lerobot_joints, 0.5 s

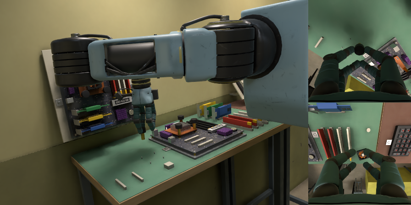R joints 99 82 -96 123 -87 92 -49, 385 -325 126, 0 0 -100, 0 -100 0, 16, tips 19 -16 131, 19 16 131, -19 16 131, -19 -17 131. L joints 94 52 -96 111 -89 86 14, 443 191 95, 0 0 -100, 72 -70 0, 18, tips 19 17 131, 19 -18 131, -19 -4 127, -19 7 127. Torso joints 687. Base. Camera -227 592 350, 82 -54 -22, -57 -82 -11
{"right_j1.pos": 99.5, "right_j2.pos": 82.1, "right_j3.pos": -95.8, "right_j4.pos": 123.4, "right_j5.pos": -87.1, "right_j6.pos": 92.2, "right_j7.pos": -48.9, "right_grip.pos": 14, "right_thumb_x.pos": 18.6, "right_thumb_y.pos": -16.0, "right_thumb_z.pos": 131.0, "right_index_x.pos": 18.6, "right_index_y.pos": 16.3, "right_index_z.pos": 130.9, "right_middle_x.pos": -18.6, "right_middle_y.pos": 16.3, "right_middle_z.pos": 130.8, "right_ring_x.pos": -18.6, "right_ring_y.pos": -16.5, "right_ring_z.pos": 130.7, "left_j1.pos": 94.0, "left_j2.pos": 52.5, "left_j3.pos": -96.3, "left_j4.pos": 111.4, "left_j5.pos": -88.8, "left_j6.pos": 86.2, "left_j7.pos": 14.4, "left_grip.pos": 16, "left_thumb_x.pos": 18.7, "left_thumb_y.pos": 16.7, "left_thumb_z.pos": 130.6, "left_index_x.pos": 18.6, "left_index_y.pos": -17.8, "left_index_z.pos": 131.3, "left_middle_x.pos": -18.6, "left_middle_y.pos": -4.4, "left_middle_z.pos": 127.2, "left_ring_x.pos": -18.6, "left_ring_y.pos": 6.9, "left_ring_z.pos": 127.3, "t1.pos": 687.5, "forward.pos": 0.0, "left.pos": 0.0, "turn_left.pos": 0.0}

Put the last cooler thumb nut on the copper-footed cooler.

{"right_j1.pos": 99.5, "right_j2.pos": 82.2, "right_j3.pos": -95.7, "right_j4.pos": 123.4, "right_j5.pos": -87.0, "right_j6.pos": 92.3, "right_j7.pos": -48.9, "right_grip.pos": 14, "right_thumb_x.pos": 18.4, "right_thumb_y.pos": -16.3, "right_thumb_z.pos": 130.9, "right_index_x.pos": 18.6, "right_index_y.pos": 17.0, "right_index_z.pos": 131.1, "right_middle_x.pos": -18.6, "right_middle_y.pos": 16.0, "right_middle_z.pos": 130.8, "right_ring_x.pos": -18.6, "right_ring_y.pos": -16.0, "right_ring_z.pos": 130.5, "left_j1.pos": 94.2, "left_j2.pos": 40.3, "left_j3.pos": -94.7, "left_j4.pos": 99.9, "left_j5.pos": -87.1, "left_j6.pos": 87.1, "left_j7.pos": 73.2, "left_grip.pos": 3, "left_thumb_x.pos": 18.7, "left_thumb_y.pos": 1.2, "left_thumb_z.pos": 124.8, "left_index_x.pos": 18.6, "left_index_y.pos": 7.1, "left_index_z.pos": 120.4, "left_middle_x.pos": -18.6, "left_middle_y.pos": 6.4, "left_middle_z.pos": 121.7, "left_ring_x.pos": -18.6, "left_ring_y.pos": -3.8, "left_ring_z.pos": 121.5, "t1.pos": 687.1, "forward.pos": 0.0, "left.pos": 0.1, "turn_left.pos": 0.0}
